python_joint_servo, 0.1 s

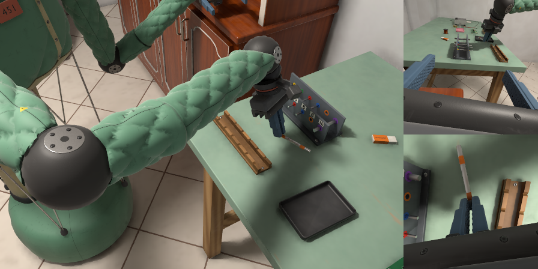R joints 88 20 -98 96 -117 84 98, 835 48 863, 38 -13 -92, -33 -95 0, 6. L joints -3 14 42 129 93 -81 129, 552 456 951, 72 -69 -7, -69 -71 -12, 110. Torso joints 614. Camera 878 -601 1526, -25 63 -74, 93 37 0
right.servo_j([1.528, 0.354, -1.710, 1.668, -2.049, 1.464, 1.708])
right.gripper.move(0.006)
left.servo_j([-0.053, 0.249, 0.732, 2.247, 1.626, -1.412, 2.253])
left.gripper.move(0.110)
torso.move(0.614)

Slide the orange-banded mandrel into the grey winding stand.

right.servo_j([1.532, 0.378, -1.714, 1.691, -2.052, 1.400, 1.564])
right.gripper.move(0.000)
